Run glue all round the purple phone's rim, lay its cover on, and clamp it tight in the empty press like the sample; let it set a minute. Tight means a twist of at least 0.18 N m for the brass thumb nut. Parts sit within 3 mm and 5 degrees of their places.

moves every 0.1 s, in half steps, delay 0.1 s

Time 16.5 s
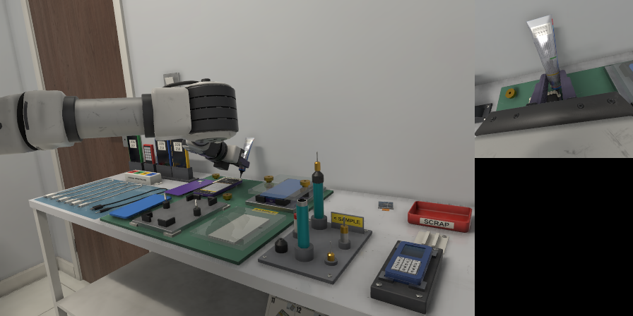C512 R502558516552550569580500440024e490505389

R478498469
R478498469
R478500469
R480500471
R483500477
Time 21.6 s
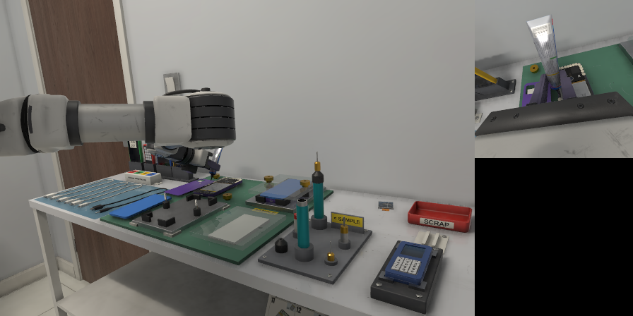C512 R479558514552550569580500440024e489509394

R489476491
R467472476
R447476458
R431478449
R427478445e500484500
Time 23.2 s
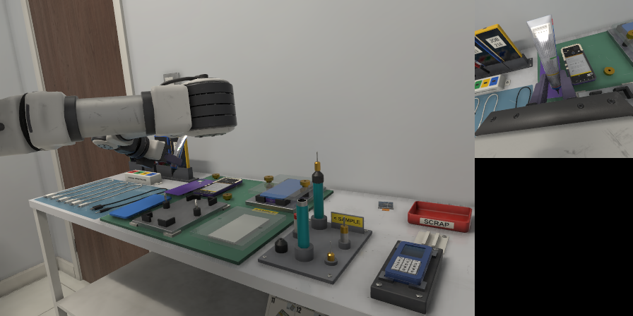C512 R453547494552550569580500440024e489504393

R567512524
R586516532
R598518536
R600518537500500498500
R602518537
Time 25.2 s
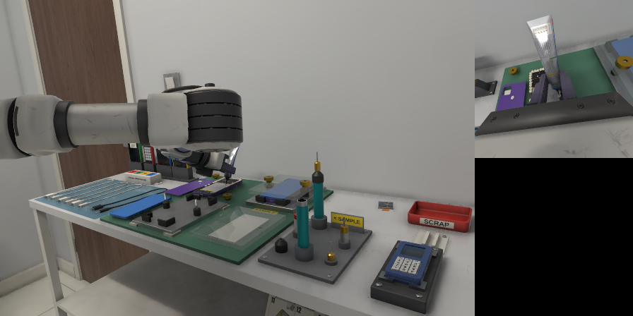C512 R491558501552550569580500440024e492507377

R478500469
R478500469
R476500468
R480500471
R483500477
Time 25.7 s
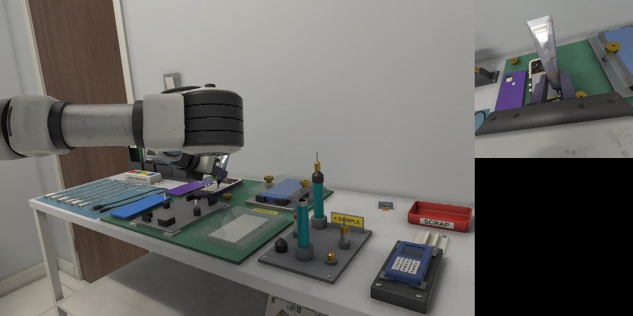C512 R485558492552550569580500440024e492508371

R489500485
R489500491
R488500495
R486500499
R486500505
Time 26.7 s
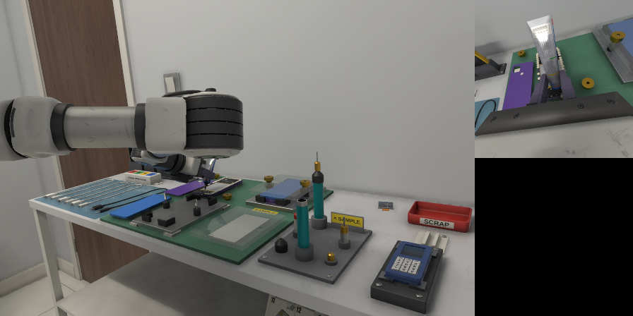C512 R476558491552550569580500440024e492509375

hold
hold
R485500509
R473500518
R469500522
R473500520
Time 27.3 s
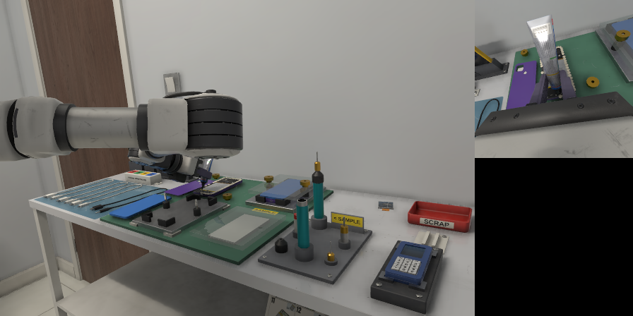C512 R473558493552550569580500440024e492510378

R479500515
R487500511
R491500511
R495500512
R503500514
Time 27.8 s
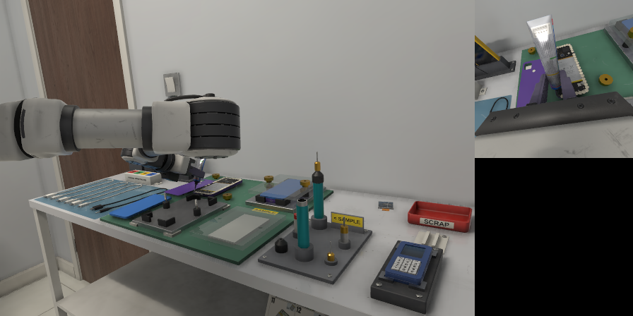C512 R468558497552550569580500440024e491511385

R509498517
R515498523
R520500529
R522500531
R522500531
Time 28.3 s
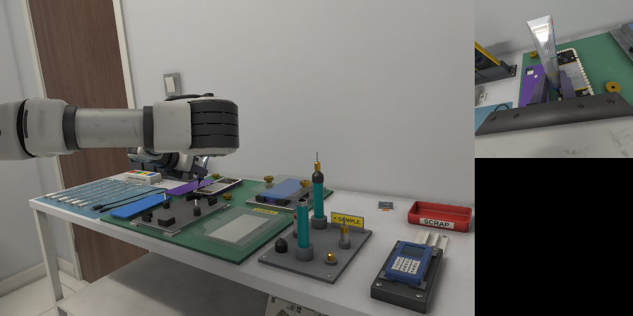C512 R471558502552550569580500440024e490511388

R522500531
R522500531
R522498531
R522498531
R524500532
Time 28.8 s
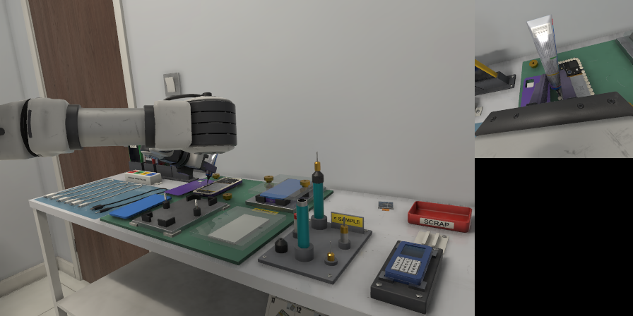C512 R477558511552550569580500440024e489511392

R522498529
R511488517
R498476500
R471474476
R445476456
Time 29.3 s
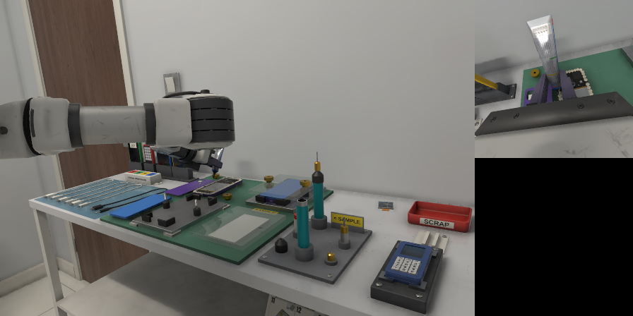C512 R480556516552550569580500440024e488509395

R428478443
R420478437
R418478435
R424480437
R445486454
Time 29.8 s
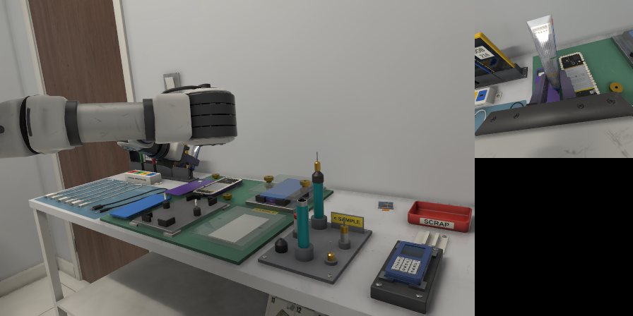C512 R462550502552550569580500440024e489507392

R466492472
R481496487
R490498493
hold
hold
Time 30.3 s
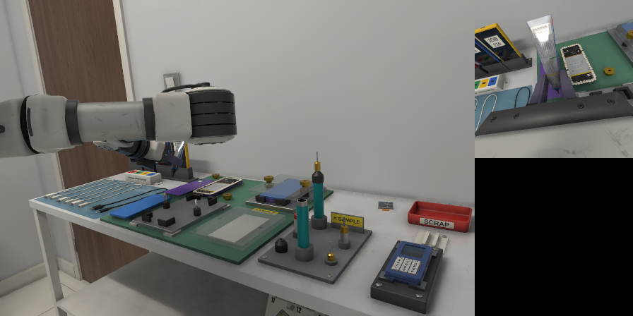C512 R453547494552550569580500440024e489507393

hold
R514502499494500506500
R532506500485500511500
R548510499477498517500
R556514500471498520500
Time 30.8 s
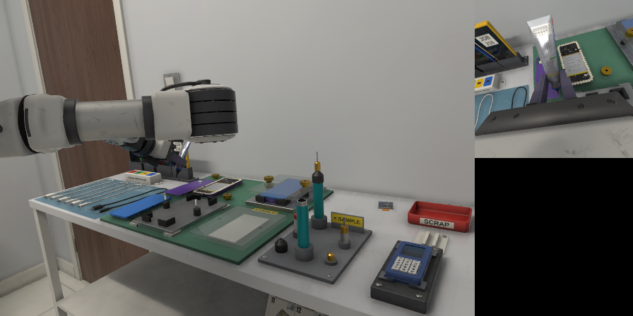C512 R456548494550556566580500440024e490506390

R562514498469498522500
R562512496469498522500
R560512496469498522500
R560512498469498522500
R560512498471498522500
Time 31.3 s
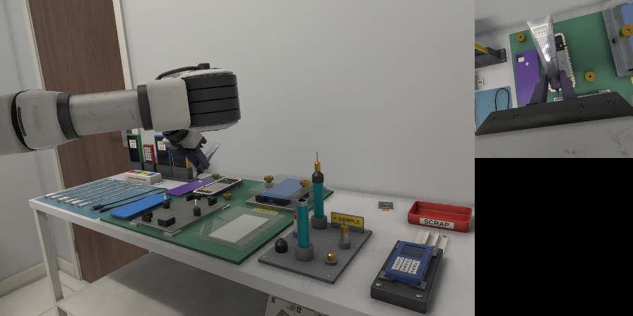C512 R474552494534583545581498442024e491500384

R560510496471498522500
R559510494469498522500
R558510496469498522500e491488540
R558508496469498522500
R560508496469498520500
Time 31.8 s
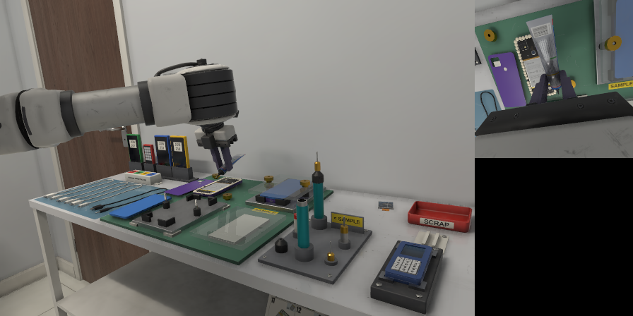C512 R490554493515597519582498443024e490498390

R558514496469498520500
R556524496471498520500
R544540495477500517500
R530552496485500511500
R516554497
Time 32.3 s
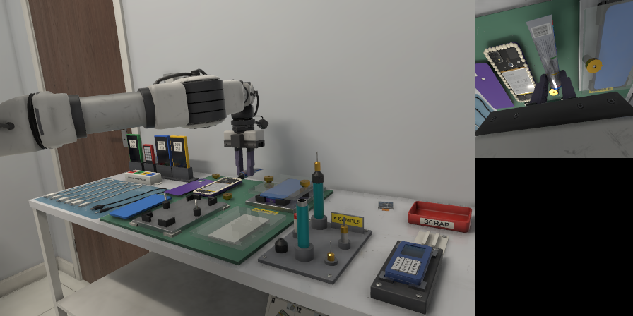C512 R504561492497600494583499445024e485501406

R506546500498500500500e495518508
R502534500e498512504
R500522500e500508504
R500512500
R500504500
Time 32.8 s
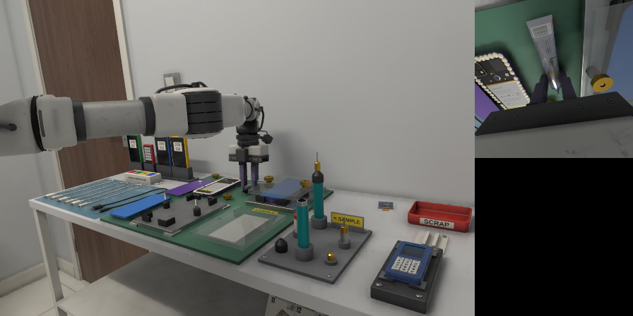C512 R505571492496600492584499445024e483506409

hold
hold
R500500500500500500510
R500500500500500500509
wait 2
R500496500
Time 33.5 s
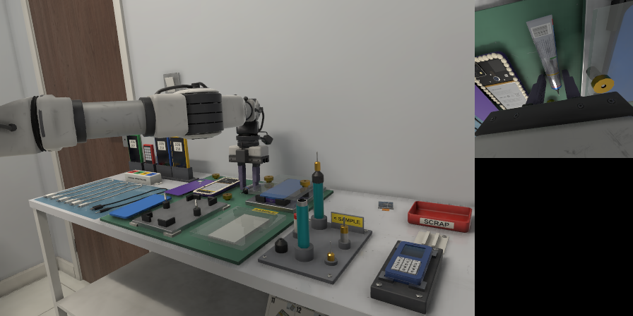C512 R505571492496600492584499445033e483507409

R500484500
R500468500
R496446502502500498500
R488432507506500496540
R469442514513500491540e510466471
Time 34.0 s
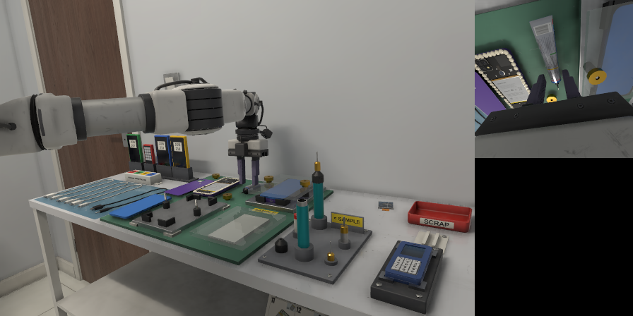C512 R505564492496600493584499445033e484504409

R450464523521502485540e516474463
R442486528527502484540e517490459
R440496532529502482540e512496465
R438508528527502482540e510504473
R442504526525500484529e505504480
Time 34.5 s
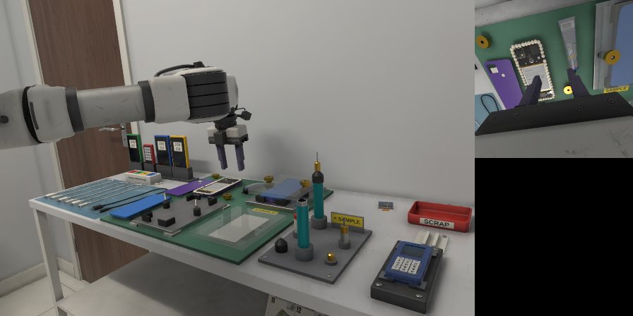C512 R492556498509599512583499444058e487498400

R455498521521500489500e503496490
R471504512512500493500e503506492
R487498509506500496500e500498500
R492502503504500498500
hold
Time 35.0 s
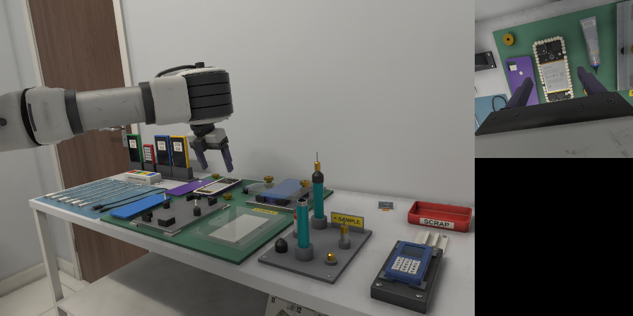C512 R482556503519594527583500444087e488498397

hold
hold
hold
R506512506
R511522515
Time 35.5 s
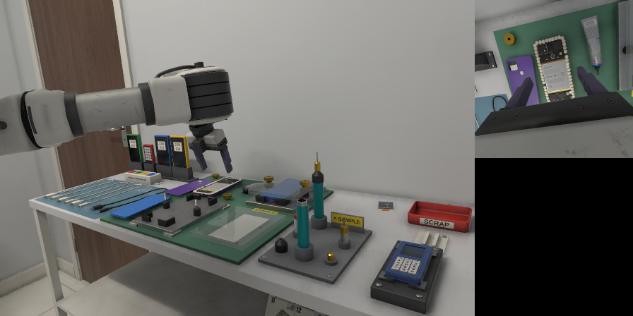C512 R482557503519594528583500444087e488499397

R517534523
R518540527
R515538523
R509532513
R504526504
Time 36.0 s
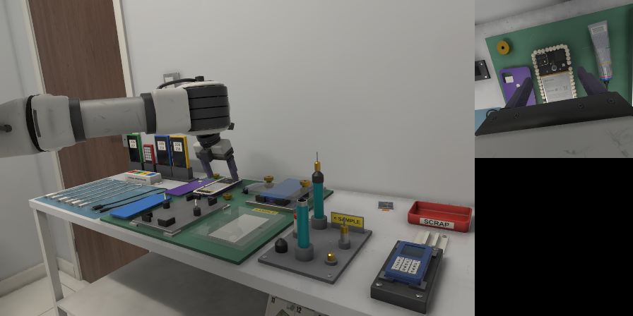C512 R486566509519594528583500444087e487504402

R502522502
R500512502500502500500
hold
hold
hold
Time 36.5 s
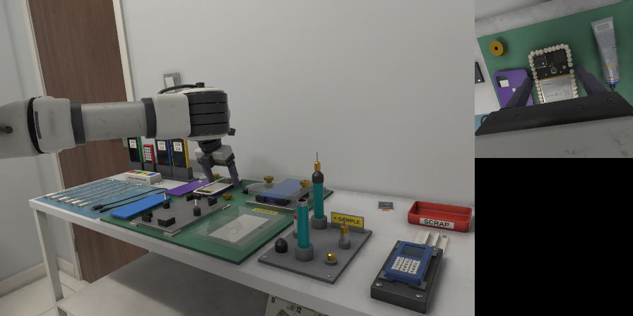C512 R486570509519594528582500443087e486507403

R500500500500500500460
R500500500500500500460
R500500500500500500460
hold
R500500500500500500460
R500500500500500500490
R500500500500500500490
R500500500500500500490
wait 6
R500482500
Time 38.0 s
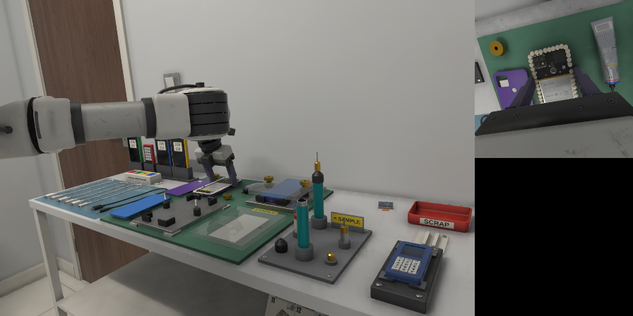C512 R486570509520594528582500443075e486507403

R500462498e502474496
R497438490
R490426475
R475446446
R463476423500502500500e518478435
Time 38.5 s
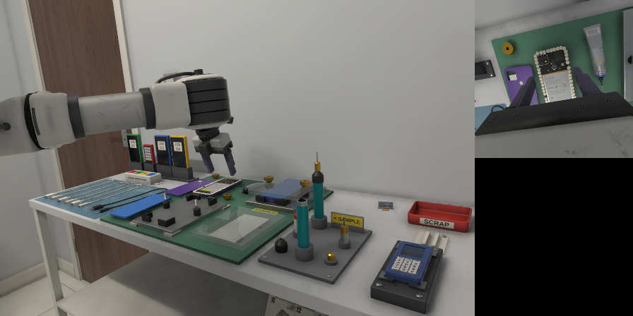C512 R485560507520594528582500443075e487500400

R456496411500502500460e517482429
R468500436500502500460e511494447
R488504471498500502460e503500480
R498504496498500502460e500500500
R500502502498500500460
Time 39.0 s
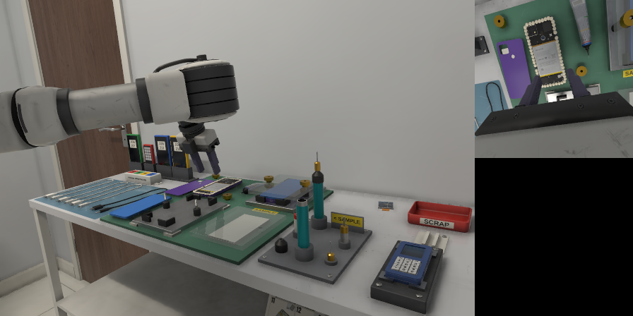C512 R477555490520594528581500442044e491497386

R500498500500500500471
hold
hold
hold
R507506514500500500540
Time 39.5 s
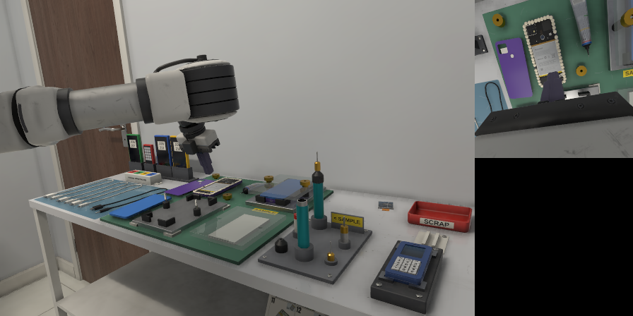C512 R477555490520594527581500442000e491497386

R514514531500500500540
R521520543500500500540
R525522550500498500540
R525520552500498500540
R523520550500500500540
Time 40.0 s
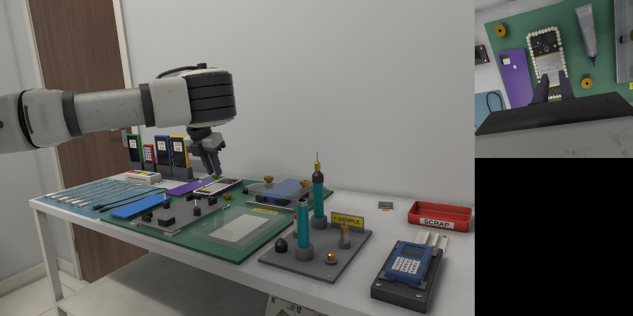C512 R481559499519594527582500442028e489500393

R519518541502500500540e492506538
R514512529502500500528e493504522
R509506517
R505504508
hold
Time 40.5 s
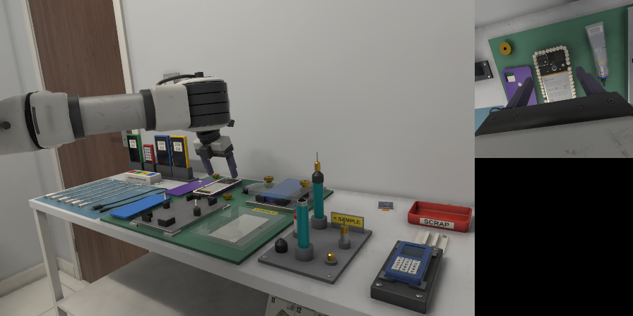C512 R486563508519594528582500443084e487503402

R500500502
hold
hold
R498512500
R498522500500498498500
R498528500
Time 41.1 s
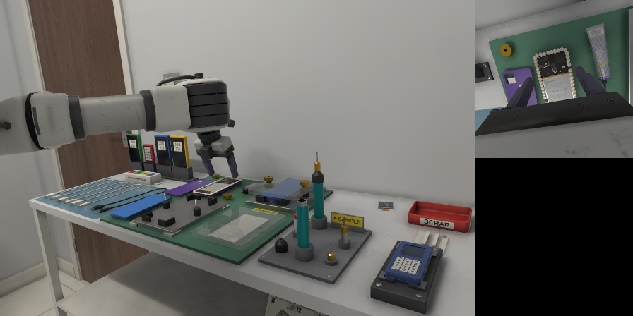C512 R486564509519594528582500443084e486503402

R500526500
R500520500
R500516500
R500510500
hold
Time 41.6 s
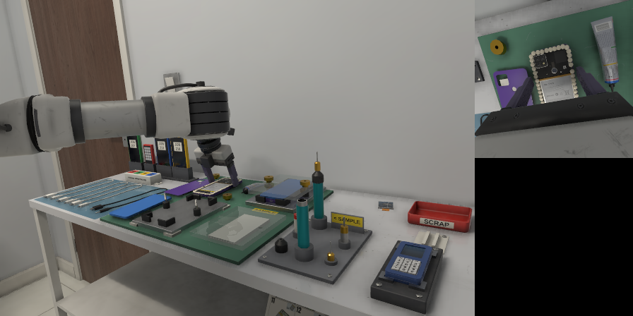C512 R486570509520594528582500443084e486506402

hold
R500500500498500500460
R500500500498500500460
R500500500500500500460
R500500498502500500460
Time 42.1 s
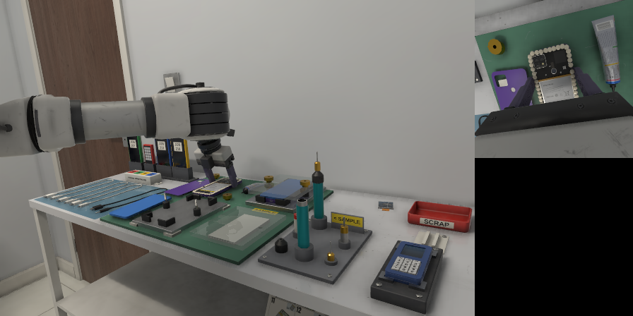C512 R486570509520594527582499443076e486507403

R500500500500500500490
R500500500500500500490
R500500500500500500490
hold
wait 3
R500486500
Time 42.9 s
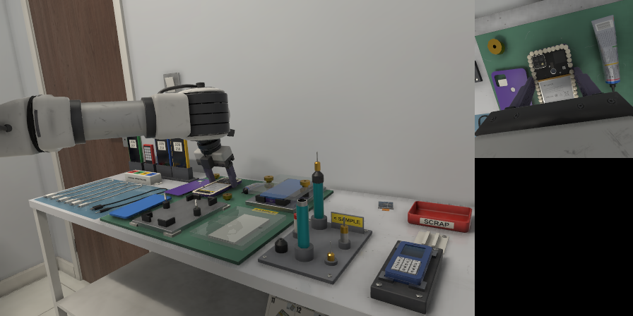C512 R486570509520594528582499443075e486507402

R500470500
R500448500e502468498
R498436496
R488442475
R475458452500502500500
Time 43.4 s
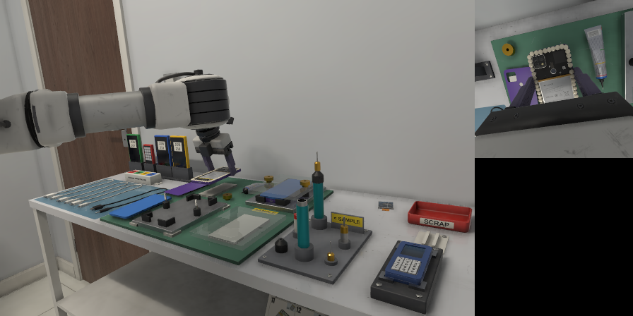C512 R485559508520594528582499443075e487501402

R468476432e516478443
R465492422e516486435
R461502417500502502500e514494433
R459502417e510494437
R459504417e508494434
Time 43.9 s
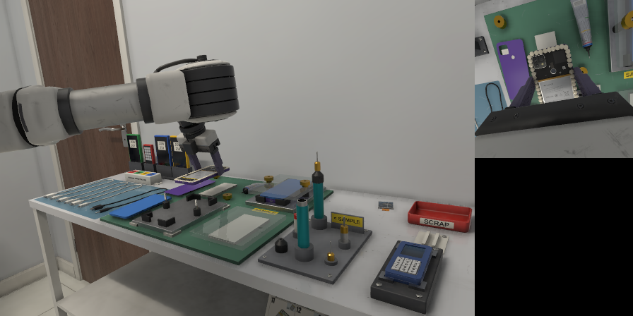C512 R476556489520594528581500442075e491497387

R461502417498502500500
R461502417
R459502417500502500500
R459502417
R463502421500502502500
